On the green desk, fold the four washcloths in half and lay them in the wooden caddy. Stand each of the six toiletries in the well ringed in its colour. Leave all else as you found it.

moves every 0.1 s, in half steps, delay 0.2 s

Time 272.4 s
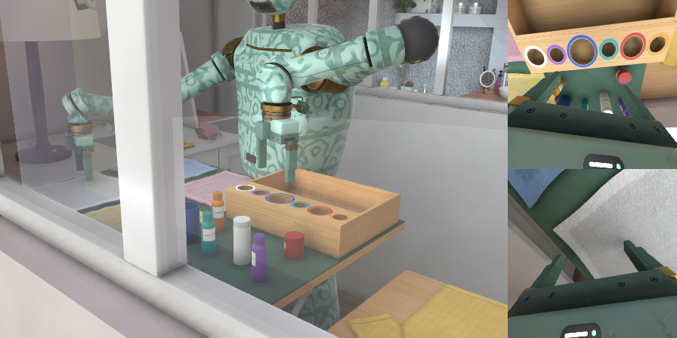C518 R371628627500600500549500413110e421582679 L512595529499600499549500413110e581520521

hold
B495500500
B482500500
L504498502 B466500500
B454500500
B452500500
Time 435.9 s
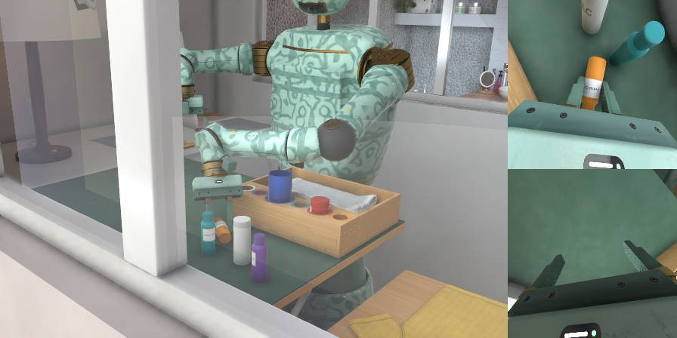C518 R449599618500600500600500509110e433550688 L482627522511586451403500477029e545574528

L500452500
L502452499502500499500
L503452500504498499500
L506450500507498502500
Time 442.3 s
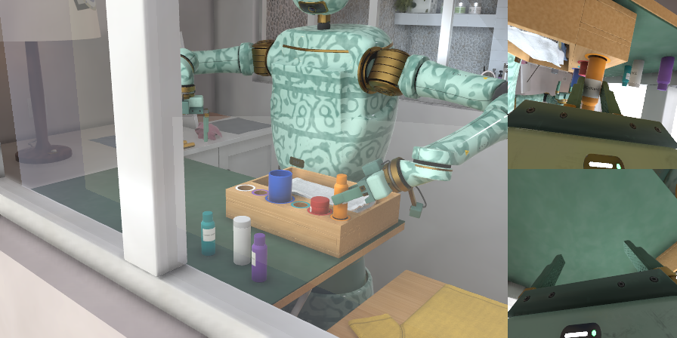C518 R450599618500600500600500509110e433551688 L545603513427550546447500415029e641552529

L501504502
L501504502
hold
hold
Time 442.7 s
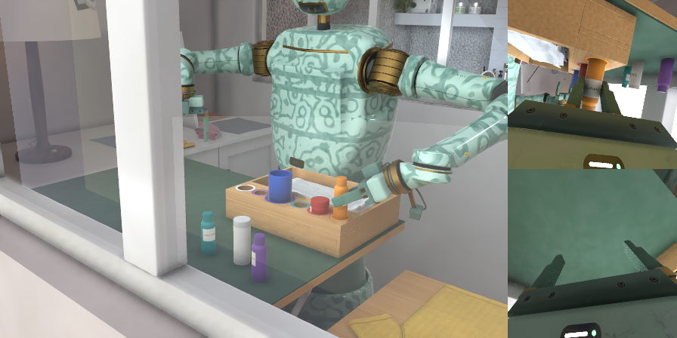C518 R449599618500600500600500509110e433551688 L545604513427550546447500415029e641552529

L500500500
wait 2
L500500503
L500504503
L500506500e498508501
L500508500
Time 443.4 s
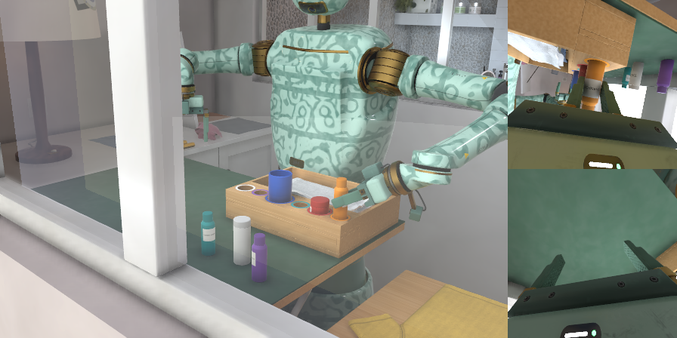C518 R449599618500600500600500509110e433551688 L545605514427550546447500415029e640552529

L500508500
L501510502
L501508502
L501508502
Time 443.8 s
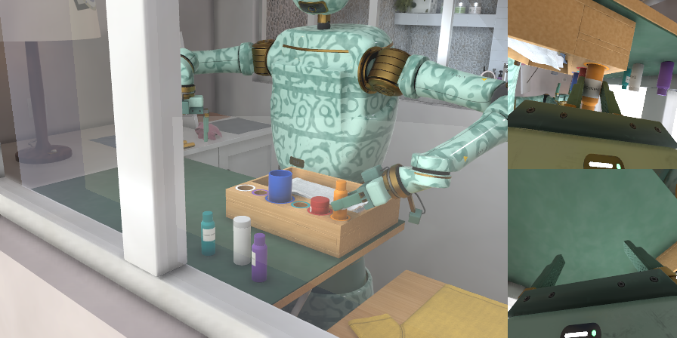C518 R449599618500600500600500509110e433551688 L545607514427550546447500415029e640553528

hold
L501502502
hold
hold
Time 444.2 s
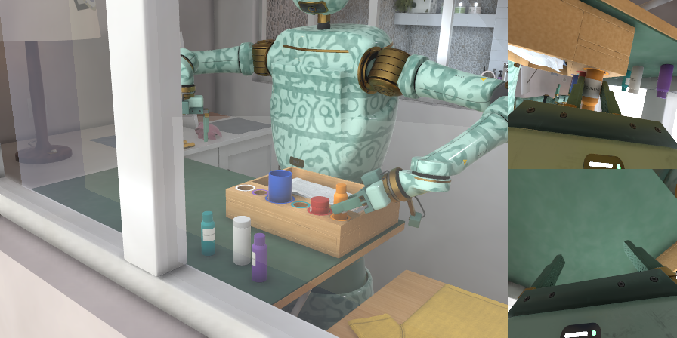C518 R449599618500600500600500509110e433551688 L545608514427550546447500415029e640553528

hold
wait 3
L500500500499500498517
hold
hold
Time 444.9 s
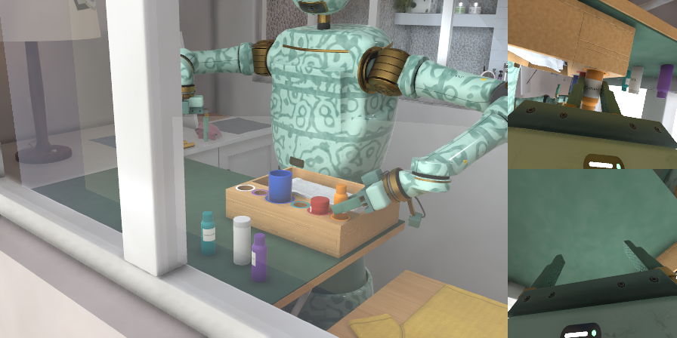C518 R449599618500600500600500509110e433551688 L545609514427550546447500415029e640553528

hold
hold
L500496500
L500490500501500502500
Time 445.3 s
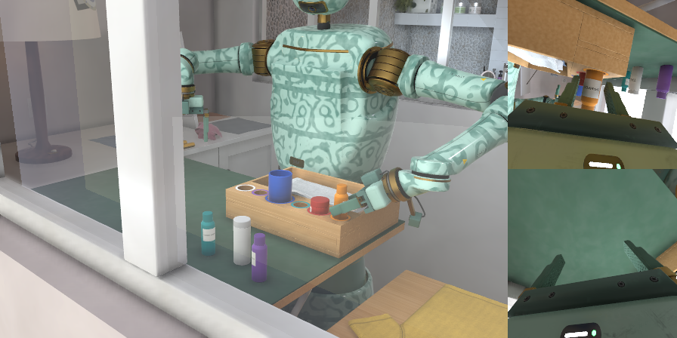C518 R449599618500600500600500509110e433551688 L545609514427551546447500415046e640553528

L500480500501500502503
L500470500
L500460500499500498500
L500450500e508496506
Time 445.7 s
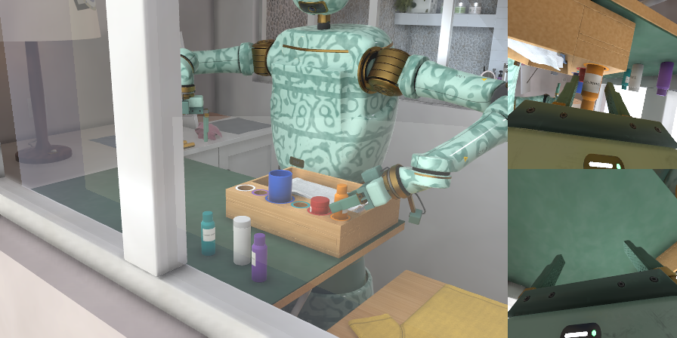C518 R449599618500600500600500509110e433551688 L545606514427550546447500415049e640553529

L500446500499500498500e508492506
L498448501
L499456498499500498500
L499468498
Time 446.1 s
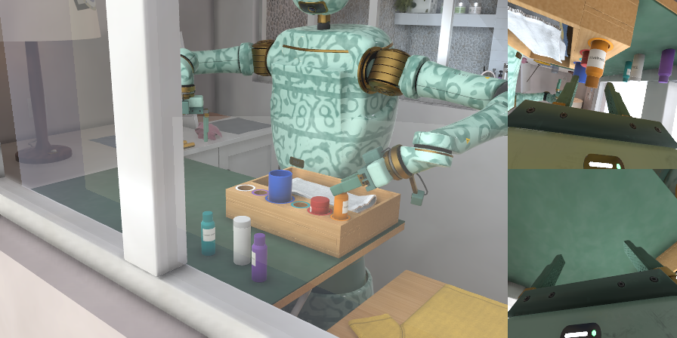C518 R449599618500600500600500509110e433551688 L545595513427552545447500415049e642553531

L500482500499500498500
L498492501
hold
hold
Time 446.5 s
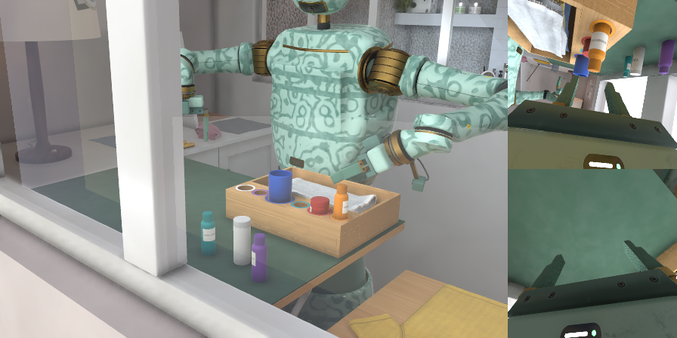C518 R449599618500600500600500509110e433551688 L545590513428553544447500415049e643552531

L497496497499502496500
L492494494495504491500
L484494490491506486500
L478496487487508482500
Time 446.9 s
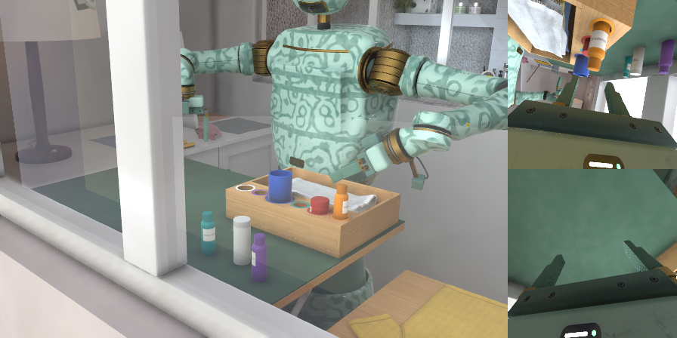C518 R450599618500600500600500509110e433551688 L545589513429555545447500415049e642552531

L475496482485508479500
L470496481483508477500
L468498480482508476500
L467500483482508476500
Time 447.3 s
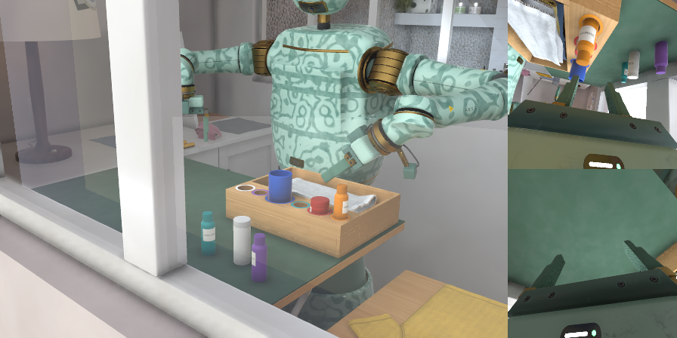C518 R449599618500600500600500509110e433551688 L540588509440568542442500419049e636547524

L465500483483506477500
L462502483482506479503
L457508484481506477500
L451510486479506476500
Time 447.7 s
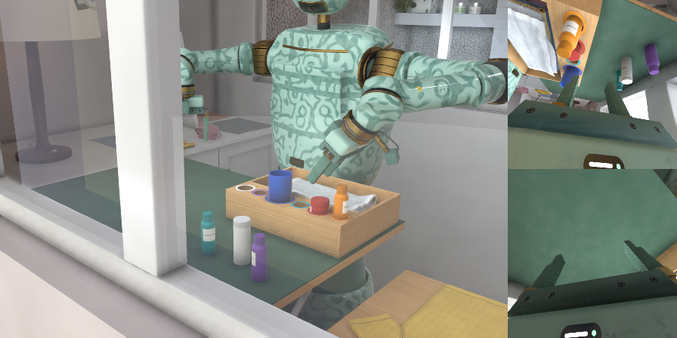C518 R449599618500600500600500509110e433551688 L532588506455582536438500422050e624540517

L447512487479504476500
L443514488479504476500
L444516490479504478500
L444516490480504480500
